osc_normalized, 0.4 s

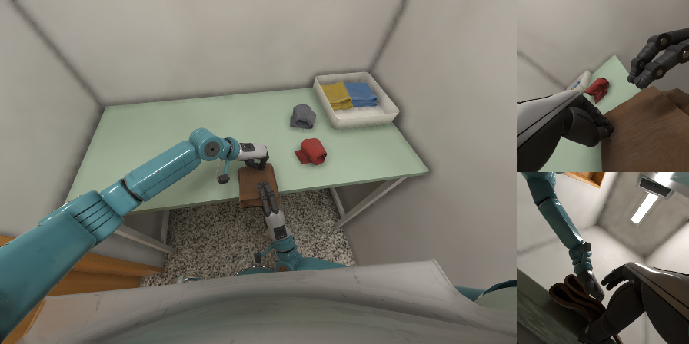R 375 -40 829, 97 24 -8, 7 2 100, 84, tips 15 -3 124, 21 96 125, 4 96 126. L 481 -42 825, 7 -19 -98, -31 93 -21, 0, tips 12 -45 122, 21 -47 124, 5 -50 126. Base. Head -5 58. Camera 136 -6 1350, 53 -5 -85, -9 -100 0

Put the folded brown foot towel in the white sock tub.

[-0.011, -0.048, 0.011, 0.001, -0.001, -0.024, -0.75, 0.000, 0.000, 0.000, 0.000, 0.000, 0.000, 0.000, 0.000, 0.000, 0.000, 0.000, 0.000, 0.000, 0.000, 0.000, 1.00, 0.000, 0.000, 0.000, 0.000, 0.000, 0.000, 0.000, 0.000, 0.000, 0.000, 0.000, 0.000, 0.000, 0.000]
